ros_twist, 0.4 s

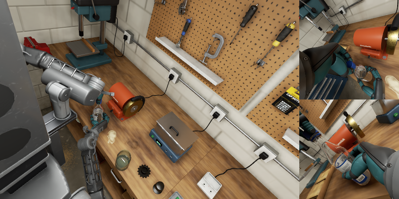R 472 153 88, 49 84 -22, 87 -50 0, 57, tips 15 10 124, 21 82 125, 4 83 125, -13 82 121. L 472 153 234, -1 -1 -100, -76 -64 1, 22, tips 16 -27 124, 24 -64 125, 7 -65 125, -10 -43 56. Base. Camera -29 -335 1002, 67 26 -70, 56 -79 24

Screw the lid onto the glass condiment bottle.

right_twist: {linear: {x: 0.000, y: 0.000, z: 0.000}, angular: {x: 0.00, y: 0.00, z: 0.00}}
right_gripper: {position: 0.042}
right_thumb: {thumb_x: 0.000, thumb_y: 0.000, thumb_z: 0.000}
right_index: {index_x: 0.000, index_y: 0.000, index_z: 0.000}
right_middle: {middle_x: 0.000, middle_y: 0.000, middle_z: 0.000}
right_ring: {ring_x: 0.000, ring_y: 0.000, ring_z: 0.000}
left_twist: {linear: {x: -0.001, y: 0.002, z: 0.001}, angular: {x: -0.03, y: -0.01, z: -1.93}}
left_gripper: {position: 0.007}
left_thumb: {thumb_x: 0.000, thumb_y: 0.000, thumb_z: 0.000}
left_index: {index_x: 0.000, index_y: 0.000, index_z: 0.000}
left_middle: {middle_x: 0.000, middle_y: 0.000, middle_z: 0.000}
left_ring: {ring_x: 0.000, ring_y: 0.000, ring_z: 0.000}
cmd_vel: {linear: {x: 0.000, y: 0.000}, angular: {z: 0.000}}
